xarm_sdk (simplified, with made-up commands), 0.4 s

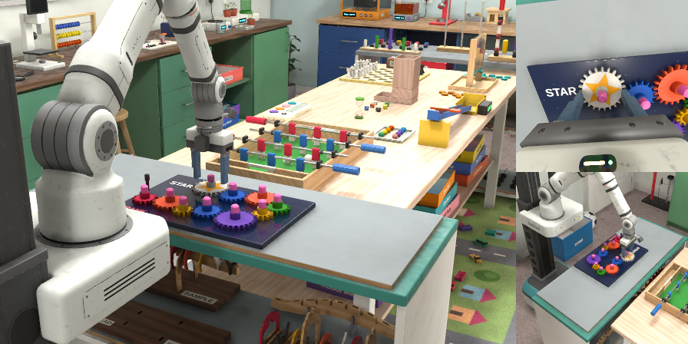R 605 100 66, 1 0 -100, 0 -100 0, 70. Base. Camera -703 -770 637, 82 46 -34, 49 -87 0
arm.set_servo_cartesian([605.4, 99.9, 66.3, -179.9, -0.3, 0.0])
arm.set_gripper_position(542)
base.move(0.0, 0.0, 0.0)

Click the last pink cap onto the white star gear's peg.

arm.set_servo_cartesian([605.4, 98.9, 80.6, -179.8, -0.2, 0.0])
base.move(0.1, 0.0, 0.0)
